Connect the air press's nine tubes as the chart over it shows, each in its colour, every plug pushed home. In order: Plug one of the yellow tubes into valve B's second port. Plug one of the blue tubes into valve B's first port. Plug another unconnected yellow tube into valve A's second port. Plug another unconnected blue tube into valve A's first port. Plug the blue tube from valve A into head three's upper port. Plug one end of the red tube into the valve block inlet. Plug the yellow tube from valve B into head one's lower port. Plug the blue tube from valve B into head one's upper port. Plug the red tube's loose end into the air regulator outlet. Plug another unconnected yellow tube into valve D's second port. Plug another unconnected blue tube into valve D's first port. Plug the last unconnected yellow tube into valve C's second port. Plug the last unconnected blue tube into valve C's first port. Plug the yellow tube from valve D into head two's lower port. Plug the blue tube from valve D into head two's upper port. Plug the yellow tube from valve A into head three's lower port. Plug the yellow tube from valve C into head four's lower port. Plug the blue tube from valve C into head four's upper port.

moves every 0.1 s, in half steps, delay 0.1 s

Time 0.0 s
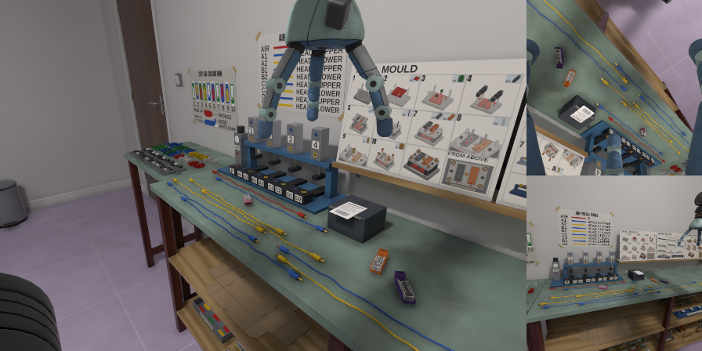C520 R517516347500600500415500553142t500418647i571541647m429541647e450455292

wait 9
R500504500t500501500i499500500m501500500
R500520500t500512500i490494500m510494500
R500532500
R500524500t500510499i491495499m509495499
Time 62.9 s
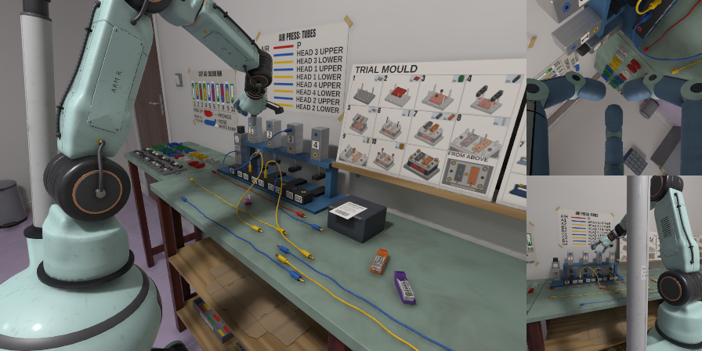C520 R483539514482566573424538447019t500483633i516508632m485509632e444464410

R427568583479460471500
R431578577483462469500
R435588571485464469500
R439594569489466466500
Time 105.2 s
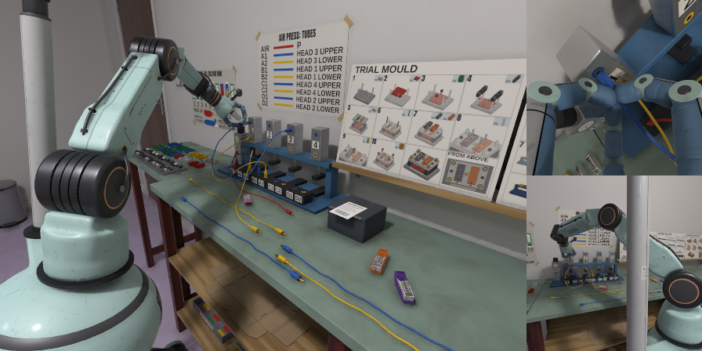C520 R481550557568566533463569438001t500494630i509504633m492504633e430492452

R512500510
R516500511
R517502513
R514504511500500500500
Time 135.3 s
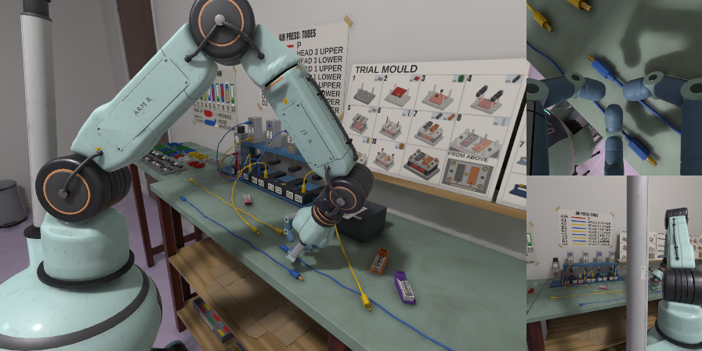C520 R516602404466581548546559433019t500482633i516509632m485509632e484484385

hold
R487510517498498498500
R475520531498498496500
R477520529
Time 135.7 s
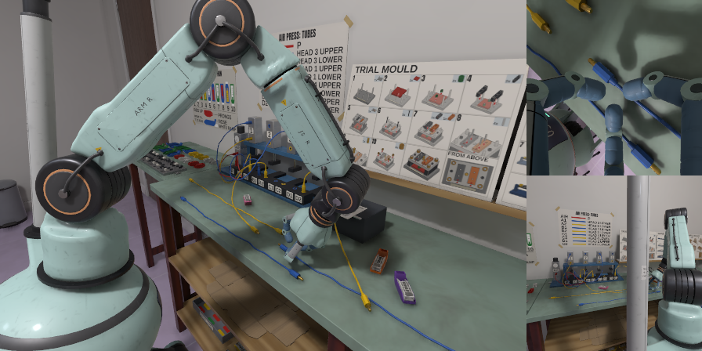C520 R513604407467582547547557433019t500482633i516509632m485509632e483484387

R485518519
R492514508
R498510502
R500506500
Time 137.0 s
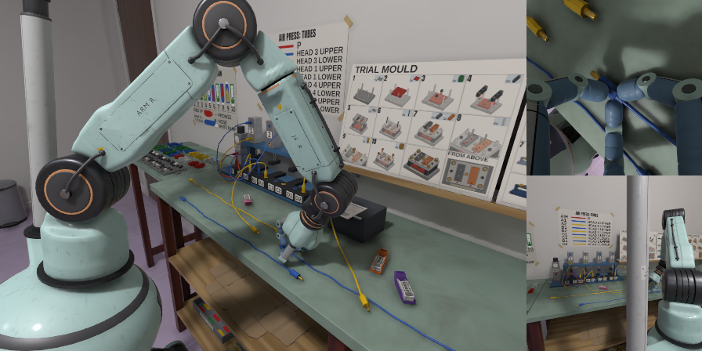C520 R511607410467582547548557433010t500485632i512505633m490505633e484485388

R500498500t500505498
R500490500i495498497
R500472500i495498497m504498497
R500460500i495498497m505498497
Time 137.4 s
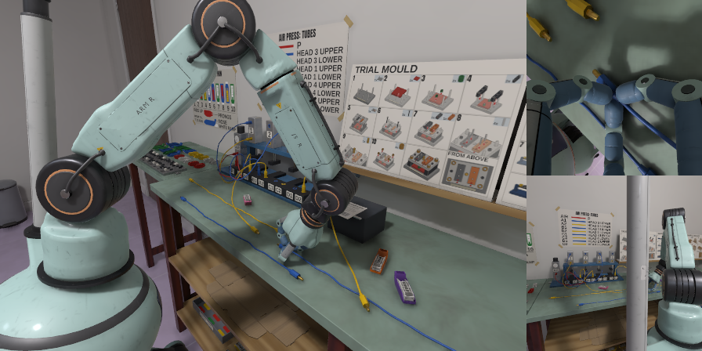C520 R511604410467582547548557433005t500489631i510505632m491505632e482483388

R500472500i494498496
R500492500t500502499m506498496
Ri493497495m507497495
Rt500504498i492496495m508496495
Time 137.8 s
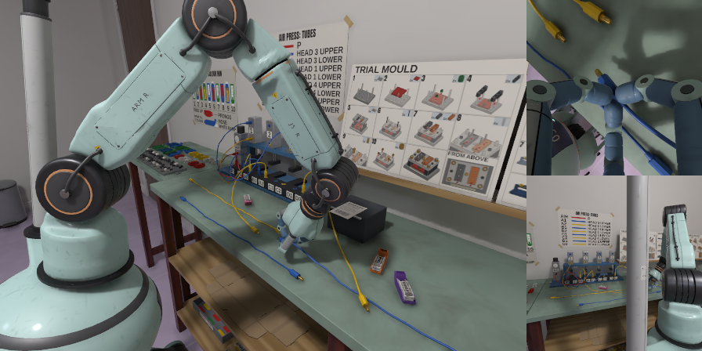C520 R511601410467582547548557433005t500490631i510505632m491505632e480481388

Ri491496494m509496494
Rt500505498i490496494m509495494
Rt500504498i490496493m510496493
Rt500504498i489495492m511495492
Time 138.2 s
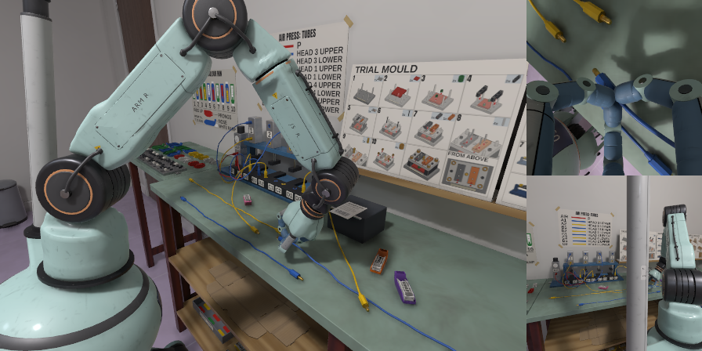C520 R511601410467582547548557433002t500493629i509503632m491503632e480481388

R496488498t500505497i488495491m512495491
R488466492498498500500i487495491m513494491
R476440491492494500500
R464414493484490503500
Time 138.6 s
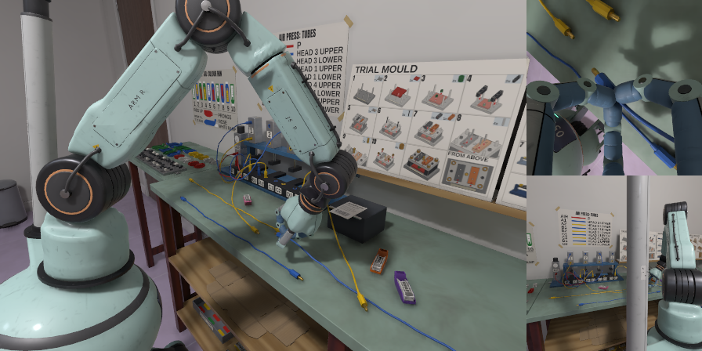C520 R508593409466583544549555433001t500493629i509503632m491503632e474476388

R448404504478484503500t500505497i487494490m513494490
R431406525472478501500
R416422549466474499500
R409450576462470496500
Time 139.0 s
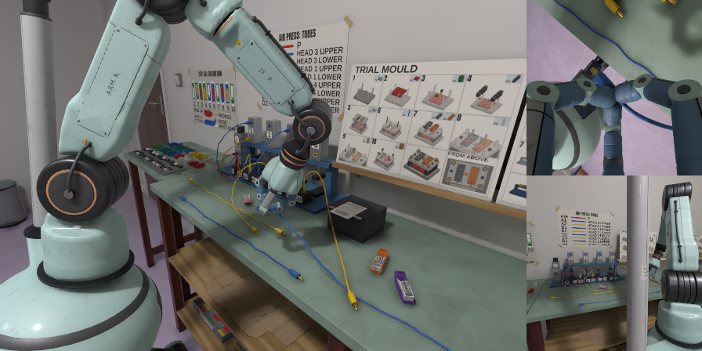C520 R494575413462590521559541431001t500493629i509503632m491503632e452463393

R408476594462468490500
R412500602461468484500
R418514607465466477500
R423520615469464471500
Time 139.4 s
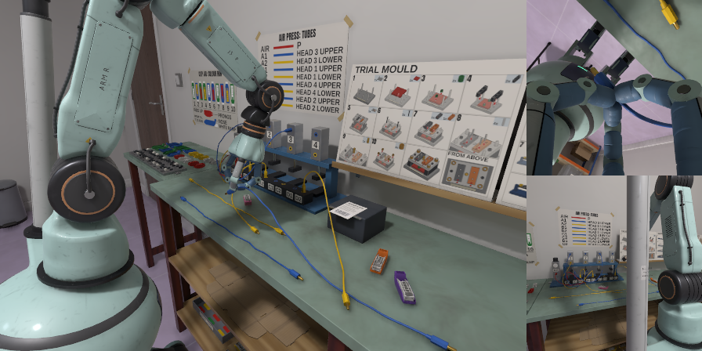C520 R475574433473595484579512440001t500493629i509503632m491503632e440460400

R439516619475464467500
R463504626480462463500
R505486612488460460500
R551466584494460460500
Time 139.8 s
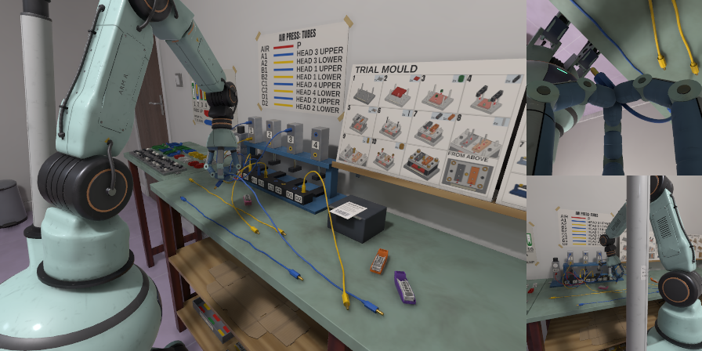C520 R469574458508593465592480466001t500493629i509503632m491503632e439465415

R588454556500460460500
R610458538506460462500
R617474531511462464500
R622496537515460465500
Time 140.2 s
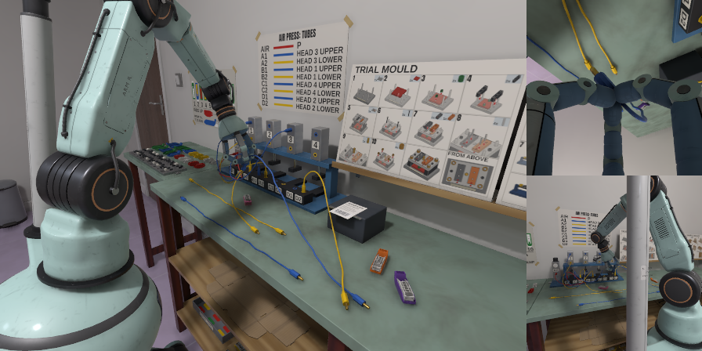C520 R492565469543587476588454491001t500493629i509503632m491503632e439465416

R614522541515462471500
R608546548517464475500
R594560546517468479500
R576564541513474485500
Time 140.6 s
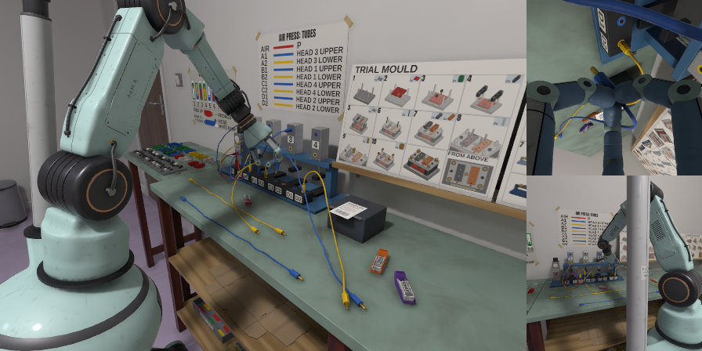C520 R515574480562579499579438507001t500493629i509503632m491503632e446470422

R557558534510480490500
R543548524508486494500
R529534515506492496500
R516516503504496498500
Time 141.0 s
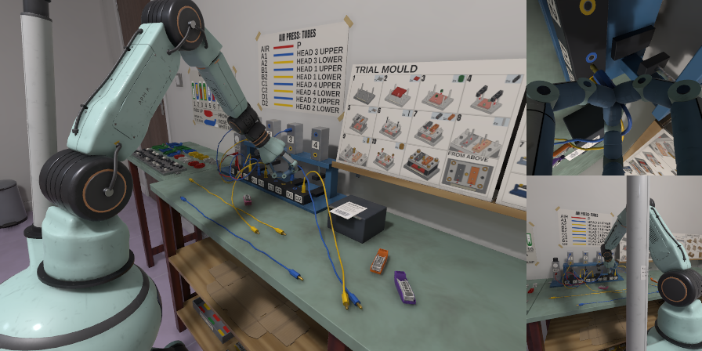C520 R525584487565575510574434511001t500493629i509503632m491503632e452477428

hold
R502500498t500506497
hold
hold
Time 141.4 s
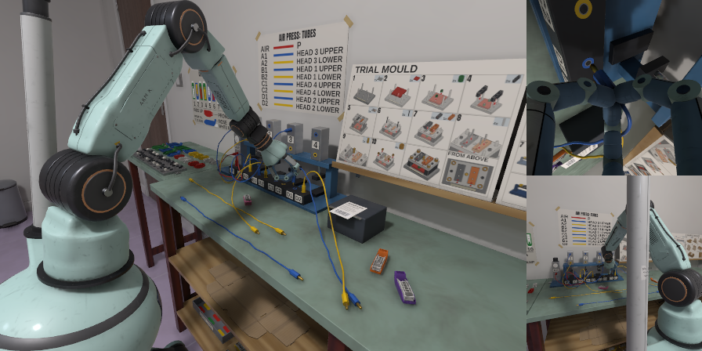C520 R525584487565575511574434511001t500493630i509503632m491503632e452477428

Ri487494490m513494490
hold
hold
Rm514494490
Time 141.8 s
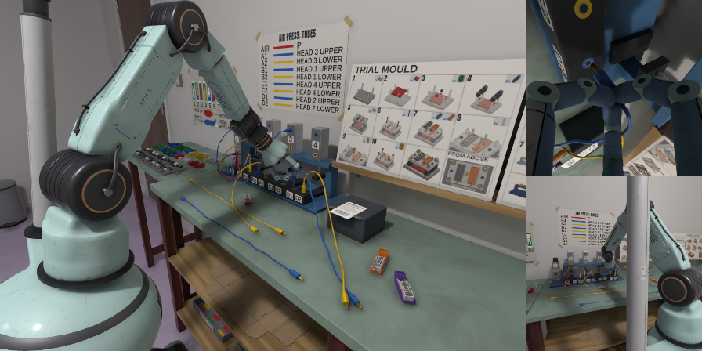C520 R525584487565575511574434511001t500493630i509503632m491503633e452477428

hold
hold
Rt500506496
hold
R500502500496500496500
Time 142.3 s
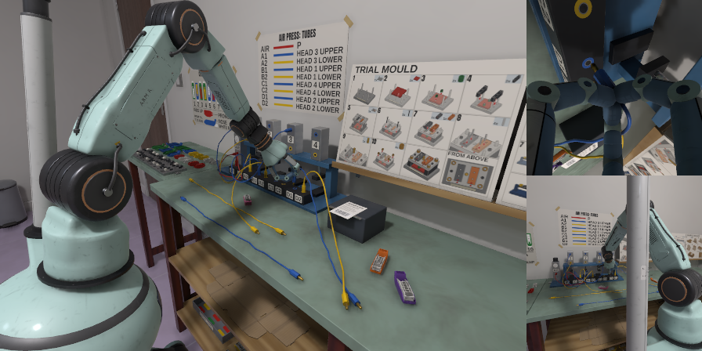C520 R525584487565575511574434511001t500493630i509503633m492503633e452477428

R500506498494500492500i486494489
R502510500492500490500
R502510500492500490500m514494489
R500510500494500492500
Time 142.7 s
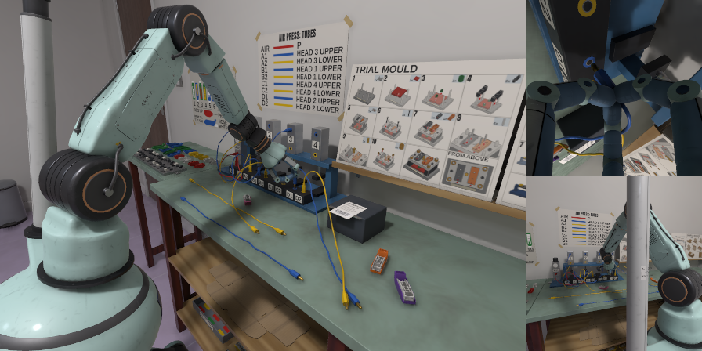C520 R526586487570571507570430515001t500493630i508503633m492503633e453479431

R500510498
R500510498
R500510500
R500512500
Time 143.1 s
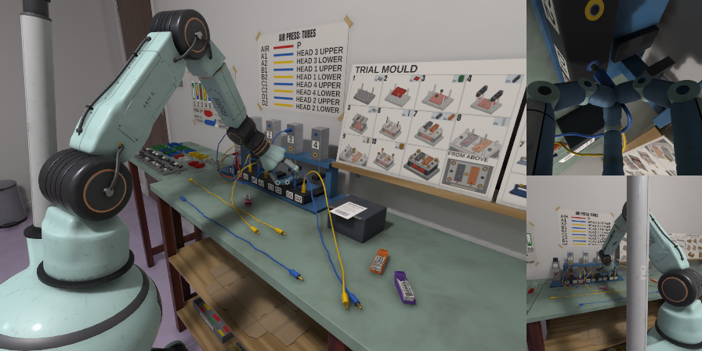C520 R526588487571570506568429516001t500493630i508503633m491503633e453481432

R500514500
R502514500
R502514500
R500518500
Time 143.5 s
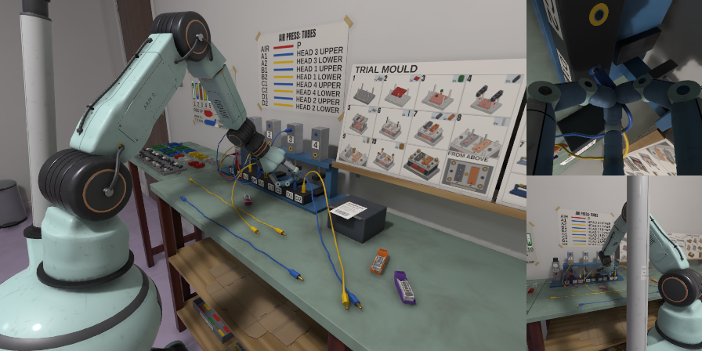C520 R526589487572570506568429516001t500494630i508504633m492504633e453482433

R500520500
R502522500t500505497
R502524498
R502520498
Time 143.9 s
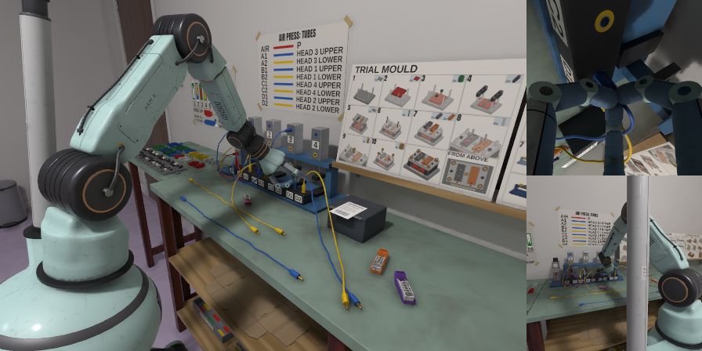C520 R526591487572569506568428516001t500495629i508505633m492505633e454482434

hold
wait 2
R502508498t500504498i487491490m513492490
R502498500t500499500i493495494m508495494
R502496500t500492502i502500498m499501498
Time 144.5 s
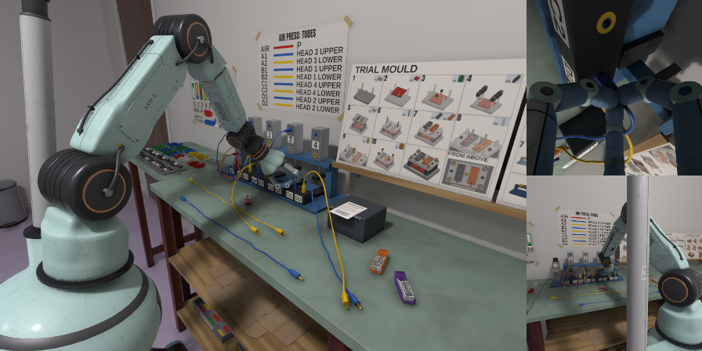C520 R525591487571570506568429516001t500495629i508505633m492505633e454482434

R502496500t500489503i506504500m494504500
R500494500t500490503i507505501m493506501
R498490500t500492502m494504501
R484480497t500497501i502501500
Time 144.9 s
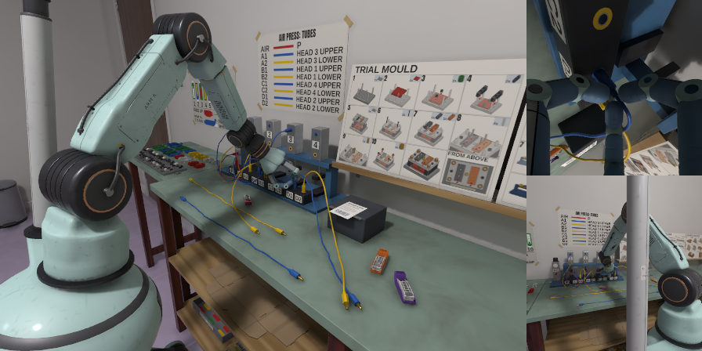C520 R526590487571570506568429516017t500483632i514508632m486508633e453481433

R464466495498498500500m499500500
R444448494486492501500t500501500
R434436493472484503500
R431434483462478506500
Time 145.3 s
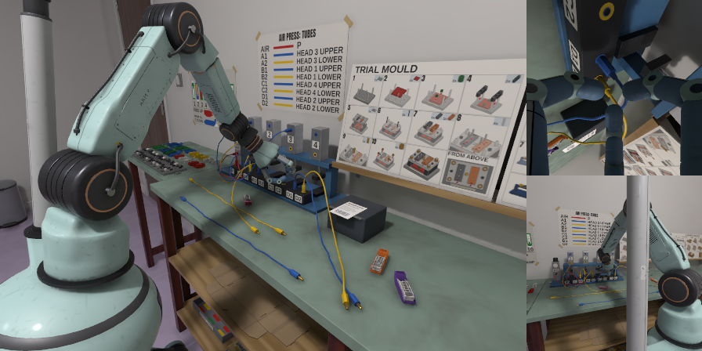C520 R517581486571570504568430524020t500482633i515509632m484509633e446474427

R431436473454474506500
R434444463450470508500
R438452456448468510500
R442458452448468512500
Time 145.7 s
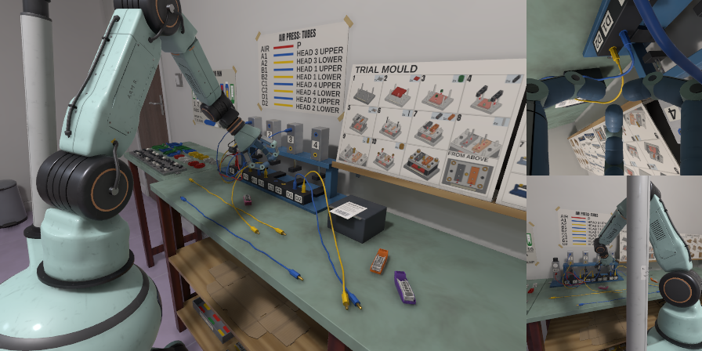C520 R502568478568573495561448559019t500482633i515509632m484509633e438466418

R448462452451468514500
R452466450451466516500
R456470448451466518500
R466478443453466520500
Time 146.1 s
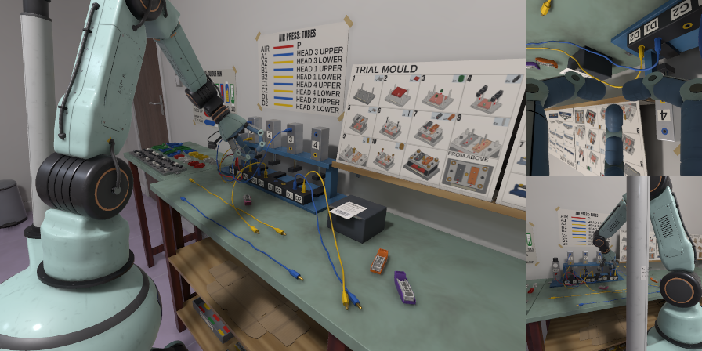C520 R490560467563576484546480587019t500482633i515509632m484509633e434461409

R479486439453466520500
R506508440455466522500
R528530447455464526500
R536550458457464528500
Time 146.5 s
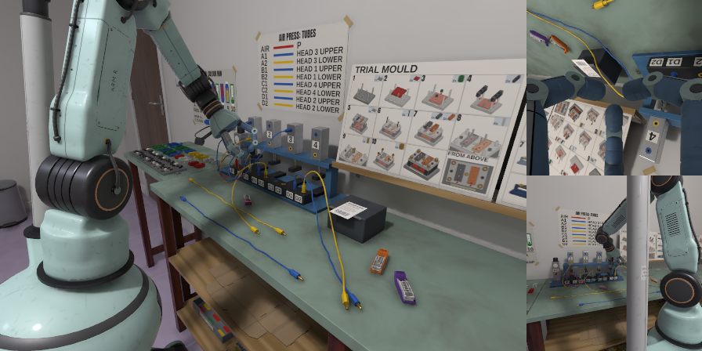C520 R488559454556578474521517596019t500482633i515509632m484509633e434460405

R535560467459464528500
R531568475463464528500
R529576477463464530500
R529586477465462531500
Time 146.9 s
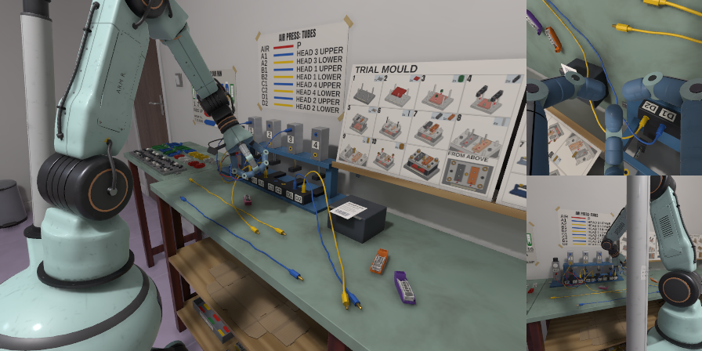C520 R496576446546580463483549585019t500482633i515509632m484509633e441465414

R529590475469464531500
R529590473473468529500
R525582475479474525500
R519566479489482514500
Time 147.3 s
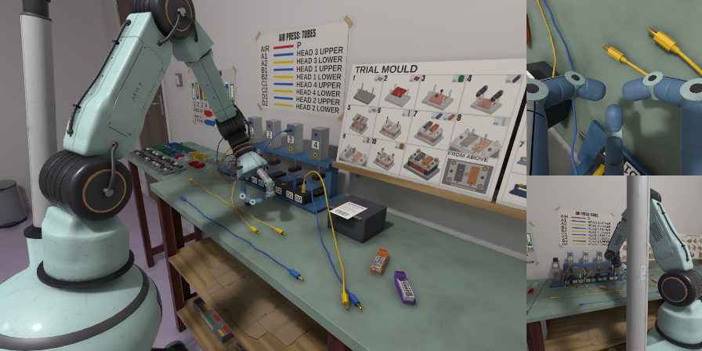C520 R502593441539581457455558568019t500482633i515509632m484509633e451475425

R513550483494490506500
R506526490
R502506496500500500500
R500500500
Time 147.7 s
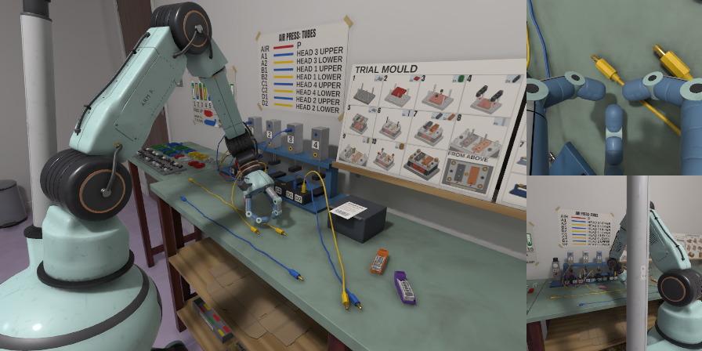C520 R504602438538581456448558563019t500482633i515509632m484509633e455478427

hold
hold
R509510486500502502500
R519520473
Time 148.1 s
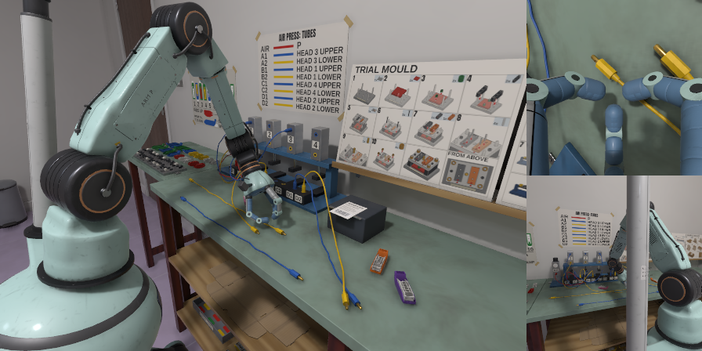C520 R505602437537581455448558563019t500482633i515509632m484509633e456479427

R517524477502502502500
R511520486
R506514492
R502510498
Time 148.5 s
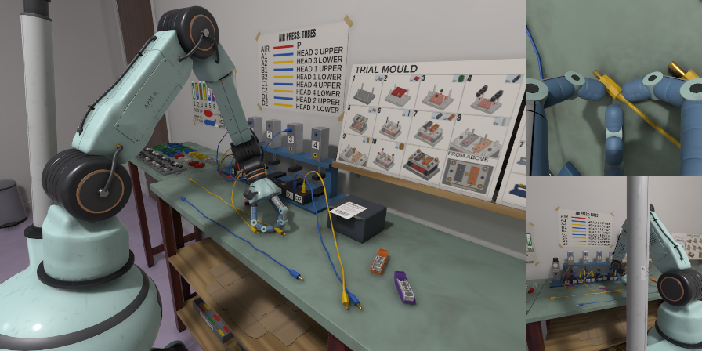C520 R508607433536582456448557564019t500482633i515508632m484509633e459481428

R500506500
Ri500501501
hold
Rt500505500i496499501m504499500
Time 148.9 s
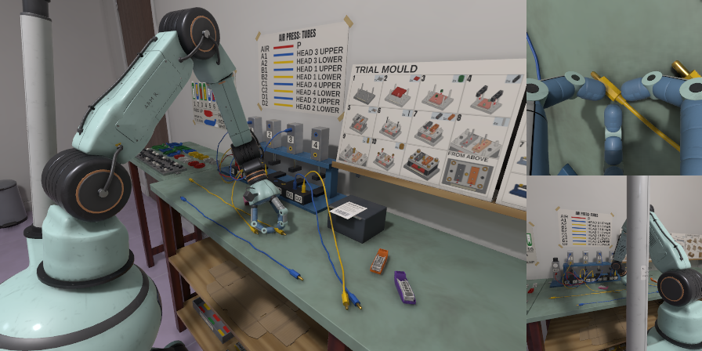C520 R507607434536582456448557564019t500482633i515507632m484508632e459481428

hold
Rt500505500i495499500m505499500
Rt500499500i495498500m504498500
Rt500499500i499500500m504498500
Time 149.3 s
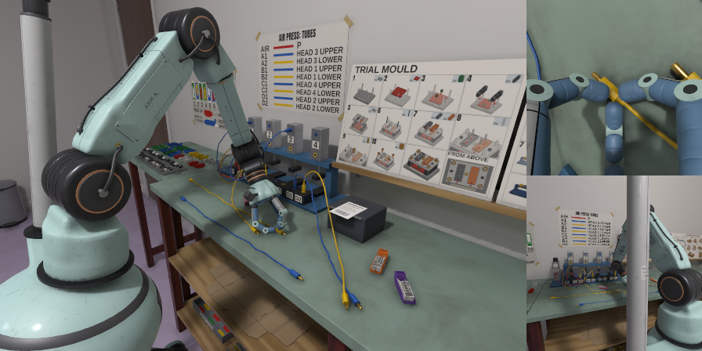C520 R508607433536582456448557564011t500486633i512506633m489507633e459481428

Rt500502499i497499498m502499498
Rt500505497i495499496m504498496
R502498500t500505498
R502490500t500503499i495498497m504498497
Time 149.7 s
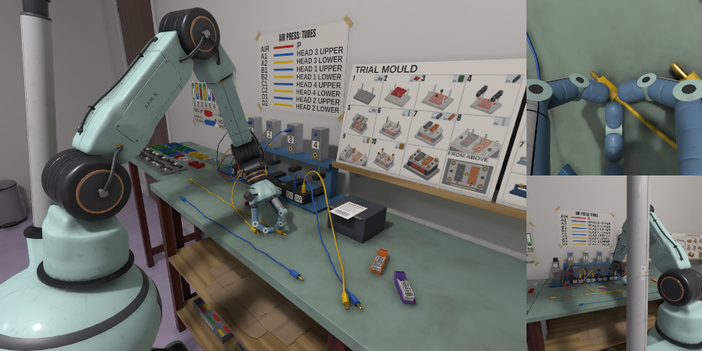C520 R508607433536582456448557564007t500488631i510505632m490505631e459481428

R500472500m504498498
R500460500t500502499i495498497m505498497
R500472502i494497497m505498497
Rt500503499m506497497
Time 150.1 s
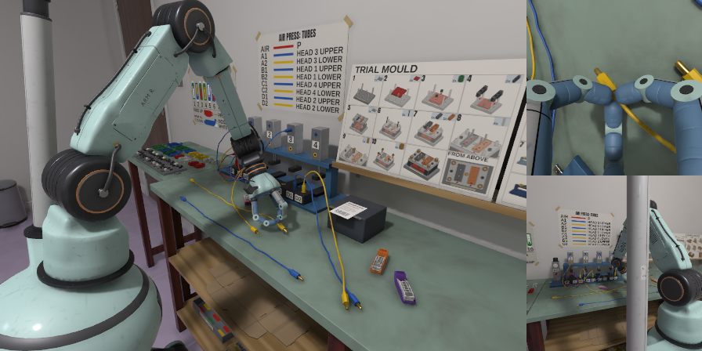C520 R508601433536582456448557564003t500490630i509504631m491504631e457477425

Rt500503499i493497496m507497496
R500500500t500503499i493497495m508497495
Rt500504499i491496495
R500496500t500504498i491496494m509496494
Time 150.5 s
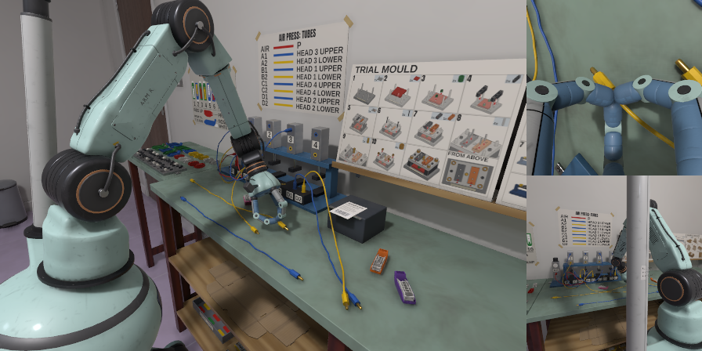C520 R508601434536582456448557564001t500492630i508503632m491504632e456477425

R500476500500502502500t500505498i490495493m510495493
R500450502502504504500t500505497i489495491m511495492
R498420504504508512500t500506497i488494491m512494491
R494396508507514520500i487494490m513494490
